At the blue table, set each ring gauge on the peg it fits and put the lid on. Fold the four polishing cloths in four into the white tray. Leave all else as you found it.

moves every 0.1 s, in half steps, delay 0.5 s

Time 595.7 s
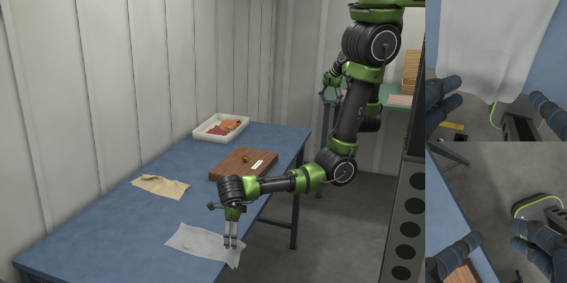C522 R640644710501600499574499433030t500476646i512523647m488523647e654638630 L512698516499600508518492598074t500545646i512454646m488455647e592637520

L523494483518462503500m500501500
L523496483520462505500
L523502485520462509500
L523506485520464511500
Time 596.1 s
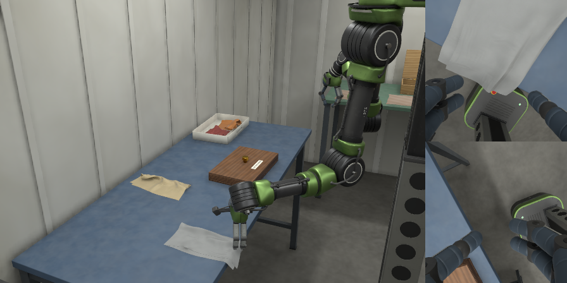C522 R640644710501600499574499433030t500476646i512523647m488523647e654638630 L516696514497598519494480598071t500545645i512456647m488456647e598638520

L523510485520464513500
L523512485523464515500
L523512485523464515500
L523512485521464515500
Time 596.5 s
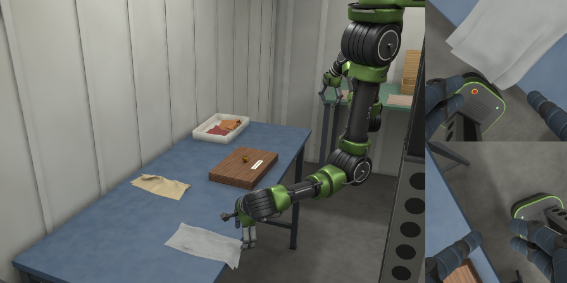C522 R640644710501600499574498433030t500476646i512523647m488523647e654638630 L519694511490595529472469591070t500544645i512456647m488457647e604638522

L523514485521466515500
L522514485521466515500
L520516487521466515500
L518520489521466517500
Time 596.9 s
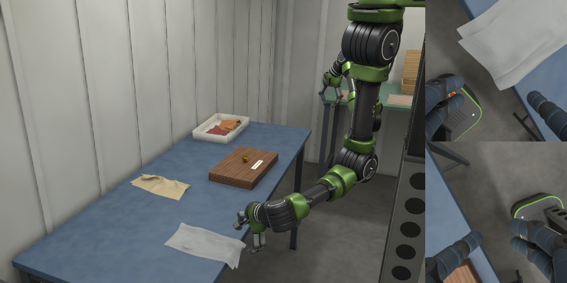C522 R640644710501600499574499433030t500476646i512523647m488523647e654638630 L523695509476589538456455578070t500544645i512456647m488457647e611638527

L516526491519470519500
L512530492517472521500
L510532494515474522500
L508532496515474522500
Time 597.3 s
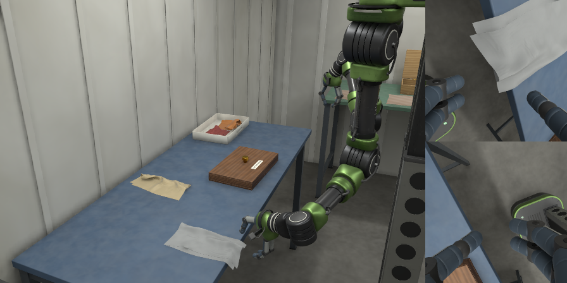C522 R640644710501600499574499433030t500476646i512523647m488523647e654638630 L526698507460581542446442560070t500544645i512456647m488457647e615638532

L506522496
L504512498504490508500
L502502498
hold
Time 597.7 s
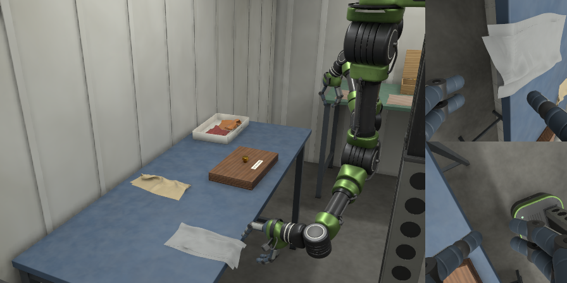C522 R640644710501600499574499433030t500476646i512523647m488523647e654638630 L528701505443571542443429542070t500544645i512456647m488457647e616637536

hold
hold
hold
hold
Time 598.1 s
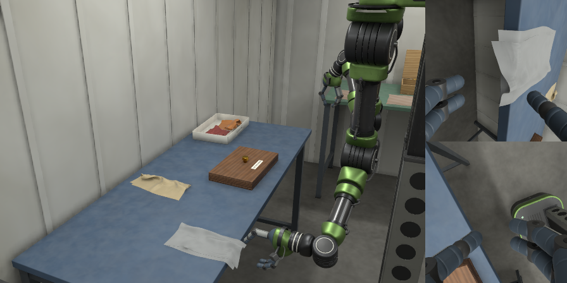C522 R640644710501600499574499433030t500476646i512523647m488523647e654638630 L529705504432562540446421531070t500544645i512457647m488457647e616637537

L500502500
hold
hold
L500498498
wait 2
L486506504
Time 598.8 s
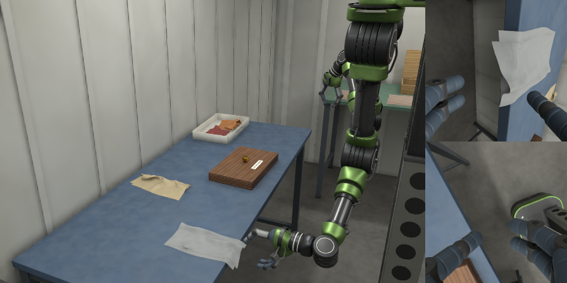C522 R640644710501600499574499433030t500476646i512523647m488523647e654638630 L529705505432562539446421531070t500544645i512456647m488457647e616637537

L472512511
L463516517
L463516517
L465512515
L464506513
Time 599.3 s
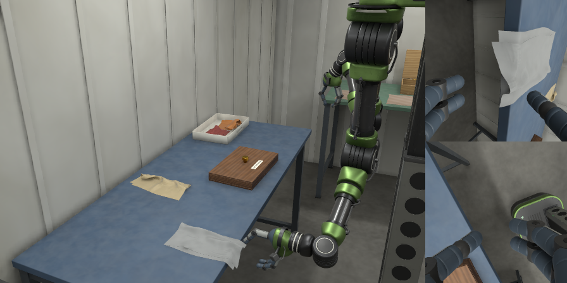C522 R640644710501600499574499433030t500476646i512523647m488523647e654638630 L529705505432562539446421531070t500544645i512457647m488457647e616637537

L466502513
L469500515
L470498513
L470498513
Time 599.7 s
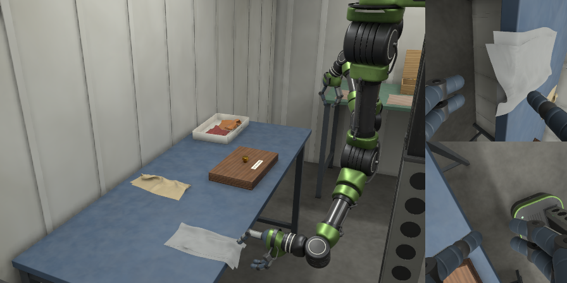C522 R640644710501600499574499433030t500476646i512523647m488523647e654638630 L523708507432562539446421531070t500544645i512457647m488457647e615638534

L470498513
L472498513
L480498509
hold
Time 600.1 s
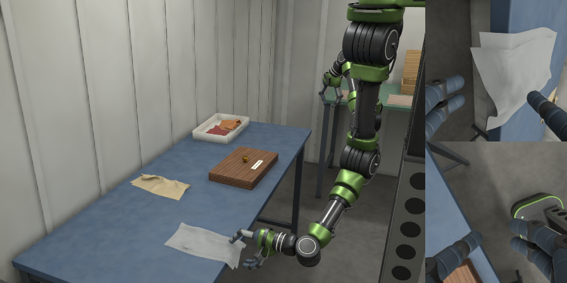C522 R640644710501600499574499433030t500476646i512523647m488523647e654638630 L517709510432562539446422531070t500544645i512456647m488457647e614638531

hold
hold
hold
hold
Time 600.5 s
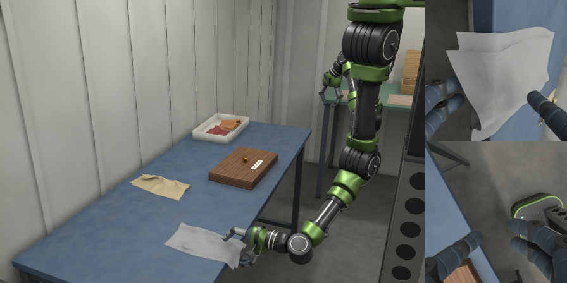C522 R640644710501600499574499433030t500476646i512523647m488523647e654638630 L512709512432562539446421531070t500544645i512457647m488457647e614638530

L504498498t500498500i500501500m500501500
L504498496t500492500i500505500m500505500
L506498496t500496500
L506498496t500495500i500505500m500505500
L506496498t500499500i500501500m500501500
L506496498t500494499i500504499m500504499
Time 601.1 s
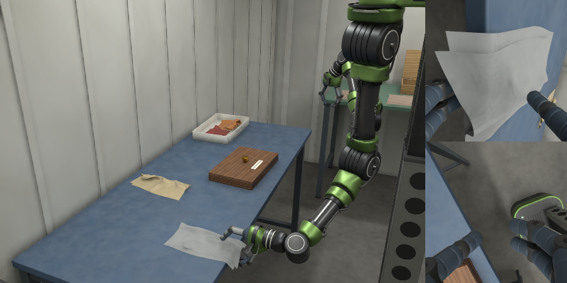C522 R640644710501600499574499433030t500476646i512523647m488523647e654638630 L511709513432562539446421531070t500544645i512457647m488457647e613638529

Lt500497500i500503500m500504500
L506498498t500495500i500505500m500505500
Li500505500m500505500
L506496496t500496500i500505500m500505500
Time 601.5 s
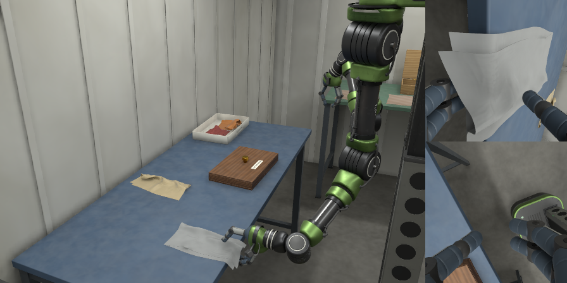C522 R640644710501600499574499433030t500476646i512523647m488523647e654638630 L511708512432562539446421531059t500538645i512461647m488462647e613638529

Lt500496500i500505500m500505500
L506496496t500496500i500505500m500505500
Lt500496500i500505500m500505500
L506498498t500496500i500505500m500505500
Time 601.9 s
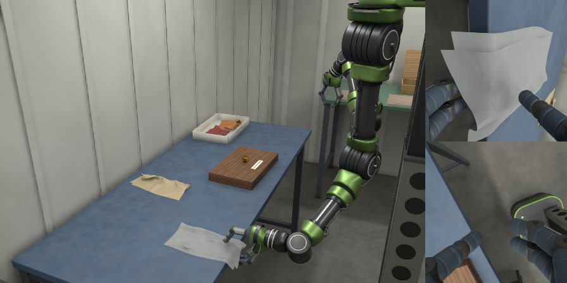C522 R640644710501600499574499433030t500476646i512523647m488523647e654638630 L512708512432562539446421531051t500533645i512465647m488466647e614638530

L504498498t500496500i500505500m500505500
L504498498t500499500i500501500m500501500
Lt500493499i500505499m500505499
L502498498t500498500i500502500m500501500
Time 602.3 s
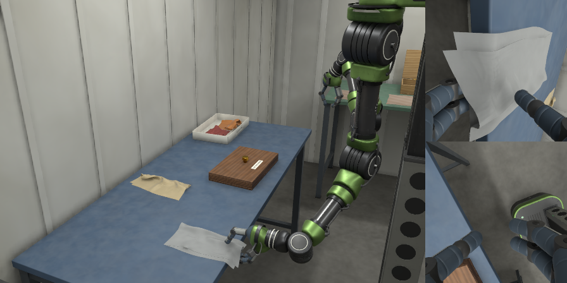C522 R640644710501600499574499433030t500476646i512523647m488523647e654638630 L513707512432562539446421531041t500529645i512471647m488472647e614638530

Lt500495499i500504499m500505499
Lt500499501i500502501m500502501
Lt500496499i500503499m500503499
Lt500489497i500509498m500508498
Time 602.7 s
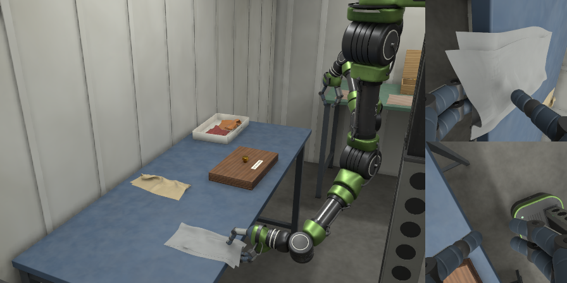C522 R640644710501600499574499433030t500476646i512523647m488523647e654638630 L513707512432562539446421531033t500525645i512475646m488476647e615638531

L502498498t500497500i500504500m500503500
L504498498t500498500i500502500m500502500
Lt500504502i500499501m500499501
Lt500497500i500502500m500503500
Lt500502501i500500501m500500501
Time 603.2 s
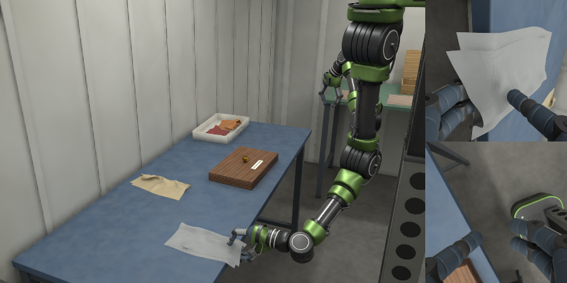C522 R640644710501600499574499433030t500476646i512523647m488523647e654638630 L513707512432562539446421531024t500521645i512479646m488480646e615638531

Lt500497499i500502499m500503499
Lt500500501i500502501m500502501
L502500498t500496499i500503499m500504499
Lt500489495i500509497m500509497
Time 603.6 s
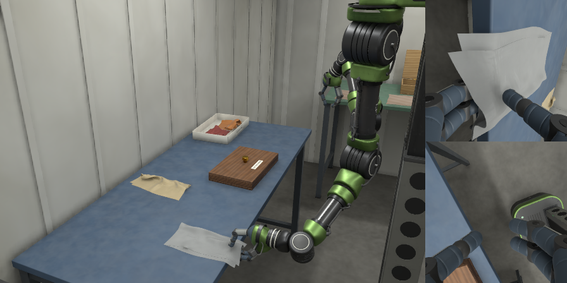C522 R640644710501600499574499433030t500476646i512523647m488523647e654638630 L514707511432562539446421531016t500516644i512483646m488483646e615638531

Lt500499500i500501500m500501500
Lt500496499i500504499m500504499
L502498500t500505503i500497502m500497502
Lt500499500i500501500m500501500
L504498500m500501500
Lt500497499i500503499m500503499
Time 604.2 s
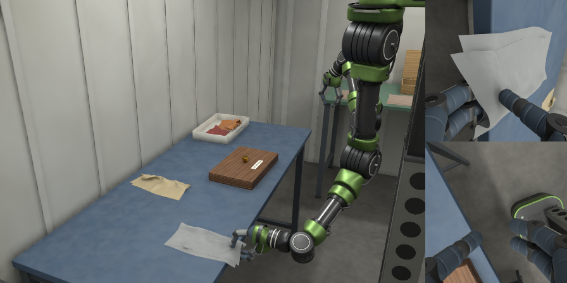C522 R640644710501600499574499433030t500476646i512523647m488523647e654638630 L514707511432562539446421531002t500509642i512489645m488490645e615638531

L504498498t500497499i500503499m500503499
Lt500497499i500504499m500503499
Lt500496499i500504499m500503499
Lt500496499i500504499m500504499
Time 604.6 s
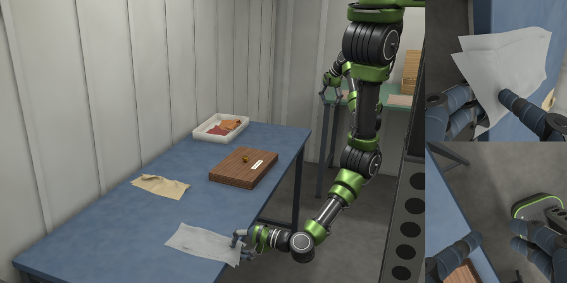C522 R640644710501600499574499433030t500476646i512523647m488523647e654638630 L514707511432562539446421531005t500511644i512488646m488490646e615638531

Lt500495498i500504499m500504499
Lt500495498i500504499m500505499
Lt500494498i500505499m500506498
Lt500493497i500505498m500507497
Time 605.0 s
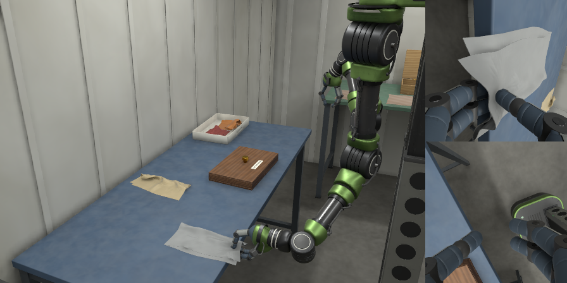C522 R640644710501600499574499433030t500476646i512523647m488523647e654638630 L514707511432562539446421531000t500508643i512491645m488493645e615638531

Lt500492496i500506498m500507497
Lt500491496i500507497m500508497
L498488500498500496500t500490495m500509496
L496474500496500492500t500489495i500508497
L494462502494500488500i500509496m500510495
L494456502494500486500t500488494m500511495
L488452504491502484500t500487493i500510495
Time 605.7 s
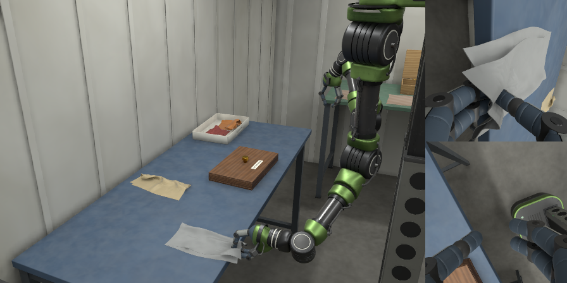C522 R640644710501600499574499433030t500476646i512523647m488523647e654638630 L514707511432562539446421531000t500506643i512494645m488494645e615638531

L484448507491502482500t500486493m500512495
L476438509489502480500i500511495m500513494
L472430511487502478500t500485492
L468424513485502477500i500512495
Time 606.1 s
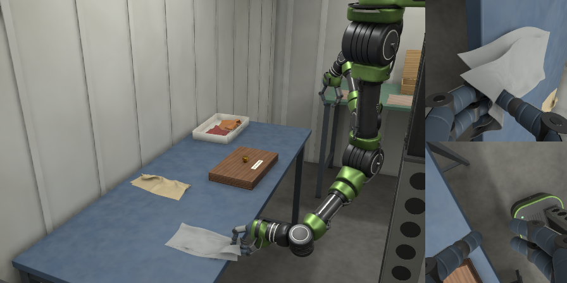C522 R640644710501600499574499433030t500476646i512523647m488523647e654638630 L513703511435566537443425533000t500506643i512494645m488494645e617637533

L466424513483504475500
L465422515483504473500
L463420515485504473500
L461418517485504475500
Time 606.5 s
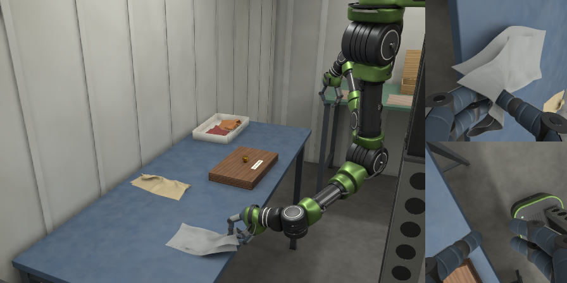C522 R640644710501600499574499433030t500476646i512523647m488523647e654638630 L511693513443575534435434538000t500506643i512494645m488494645e621637534

L459418519485506477500
L459416521485508478500
L457414522485510478500
L457414522485508478500
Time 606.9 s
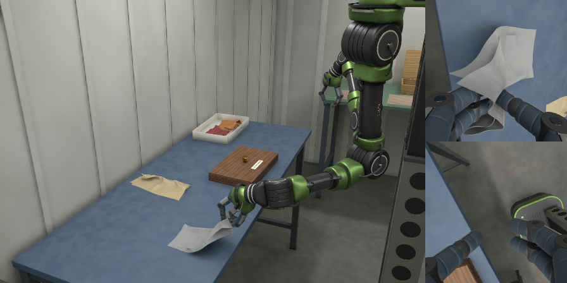C522 R640644711501600499574499433030t500476646i512523647m488523647e654638630 L505681516457586527427449545000t500506643i512494645m488494645e620637531

L455414524485508478500
L459414523487508478500
L461414521487510480500
L467416519487512482500
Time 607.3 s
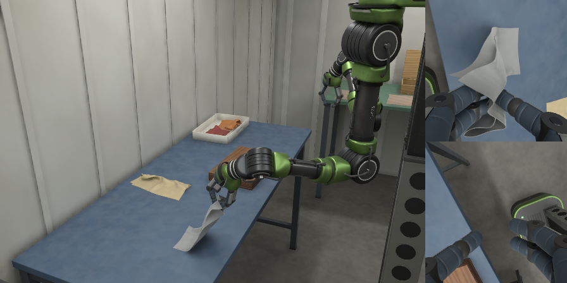C522 R640644710501600499574499433030t500476646i512523647m488523647e654638630 L498667519470593519422465552000t500506643i512494645m488494645e610638525

L471418519487514484500
L475418519490514486500
L479420517490514486500
L484440513494512490500
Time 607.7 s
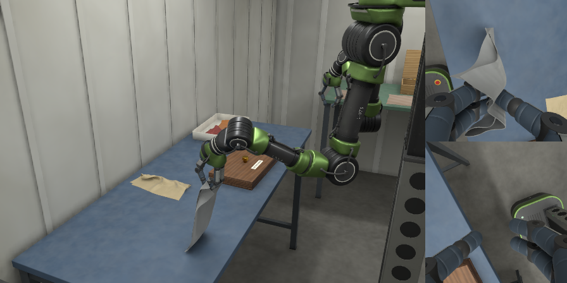C522 R640644710501600499574498433030t500476646i512523647m488523647e654638630 L490652523483598512422479559000t500506643i512494645m488494645e593637521

hold
L500488502
hold
L504498498500500500500
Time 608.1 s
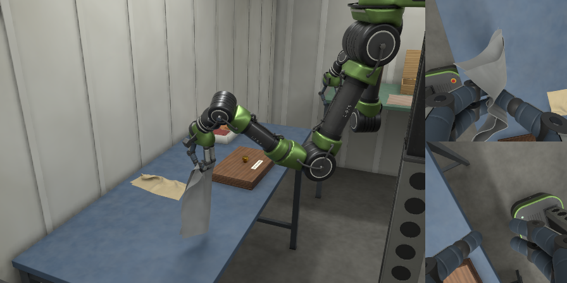C522 R640644710501600499574499433030t500476646i512523647m488523647e654638630 L485638526493600506425491566000t500506643i512494645m488494645e576633520

hold
hold
hold
hold
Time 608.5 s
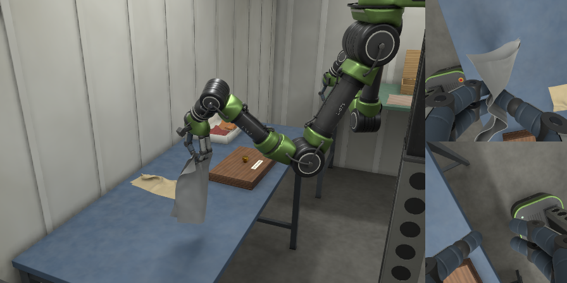C522 R640644710501600499574498433030t500476646i512523647m488523647e654638630 L484632528497600504428495569000t500506643i512494645m488494645e567629520

L502498500
hold
hold
hold
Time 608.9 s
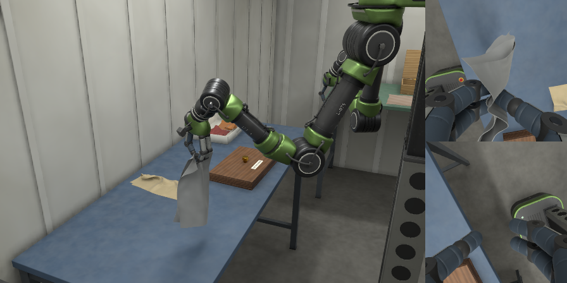C522 R640644710501600499574499433030t500476646i512523647m488523647e654638630 L484633528497600504428495569000t500506643i512494645m488494645e567629520

hold
hold
hold
hold
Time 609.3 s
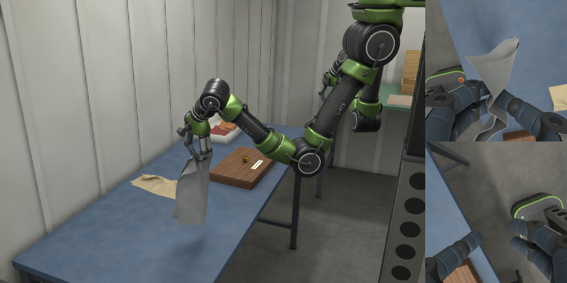C522 R640644710501600499574499433030t500476646i512523647m488523647e654638630 L484632528497600504428495569000t500506643i512494645m488494645e567629520

hold
hold
hold
hold
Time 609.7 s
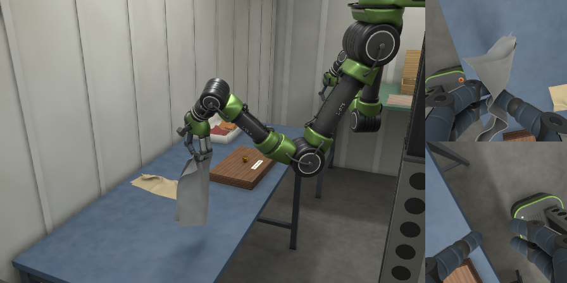C522 R640644710501600499574499433030t500476646i512523647m488523647e654638630 L484632528497600504428495569000t500506643i512494645m488494645e567629520

hold
hold
hold
hold
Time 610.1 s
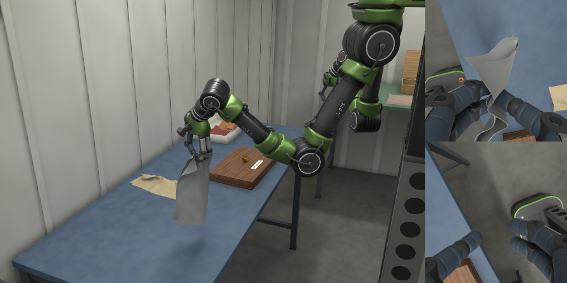C522 R640644710501600499574499433030t500476646i512523647m488523647e654638630 L484632528497600504428495569000t500506643i512494645m488494645e567629520

hold
hold
B502498500
B506494500
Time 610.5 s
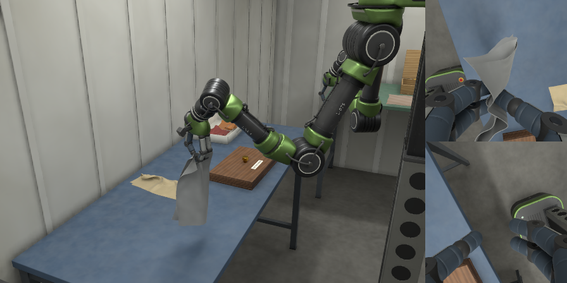C522 R640644710501600499574499433030t500476646i512523647m488523647e654638630 L484632528497600504428495569000t500506643i512494645m488494645e567629520

B513488500
L500498504498500500500 B519482500
B526476500
B532471500
B537465501
L500500504 B541461501
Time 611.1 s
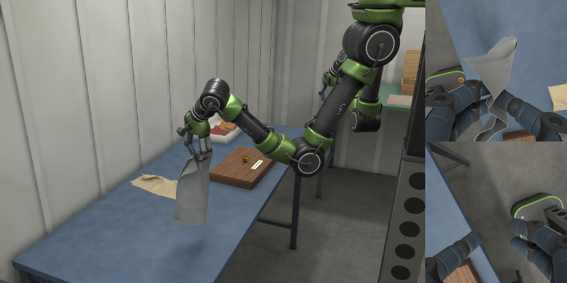C522 R640643711501600499574499433030t500476646i512523647m488523647e654638631 L484632528497600504428495569000t500506643i512494645m488494645e567629522

B545458501
B549455500
B551452500
B553450500
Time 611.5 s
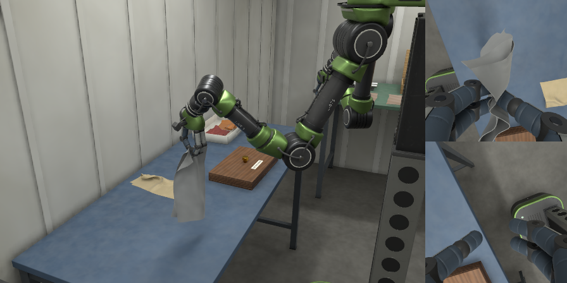C522 R635643724501600499574499433030t500476646i512523647m488523647e648638644 L478632541497600503428496569000t500506643i512494645m488494645e561629534

L502498502 B553450500
B553450500
B552451501
B551452501
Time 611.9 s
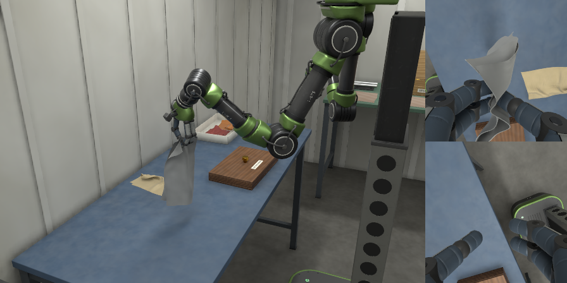C522 R625643747501600499574499433030t500476646i512523647m488523647e639638667 L469632564497600503428496569000t500506643i512494645m488494645e552629558

B549455501
B545458500
B541462500
B536466500
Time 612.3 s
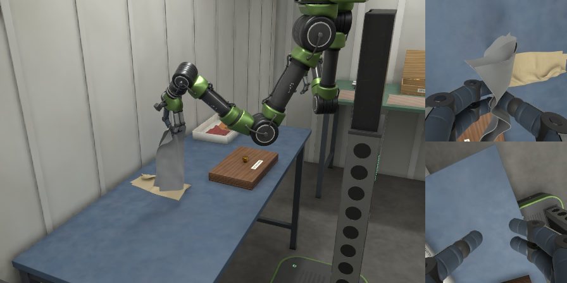C522 R613644776501600499574498433030t500476646i512523647m488523647e628638695 L457633593497600503428496569000t500506643i512494645m488494645e541629586

B531471500
B525476500
B519482500
B512489500
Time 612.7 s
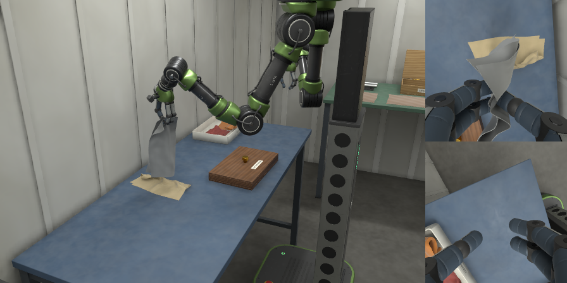C522 R602644802501600499574498433030t500476646i512523647m488523647e617638721 L447632619497600503427496569000t500506643i512494645m488494645e530629611

B506495500
hold
hold
hold
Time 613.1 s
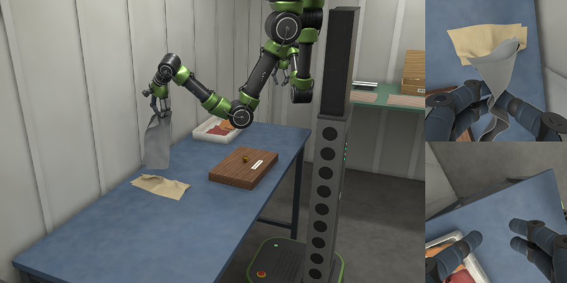C522 R596644819501600499574498433030t500476646i512523647m488523647e610638738 L440632636497600503427496569000t500506643i512494645m488494645e524629628

hold
hold
hold
hold
